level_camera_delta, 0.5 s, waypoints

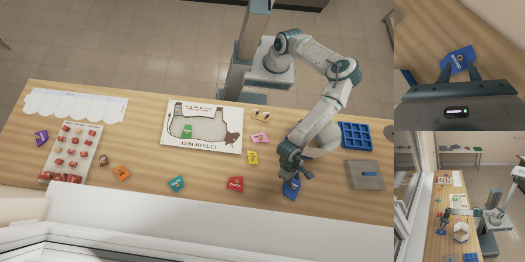R 446 893 77, 39 81 -44, -75 0 -66, 40. Base. Camera 1827, 0 94 34, 100 0 0

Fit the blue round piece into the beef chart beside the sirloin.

R521543473501501500500 B500500500
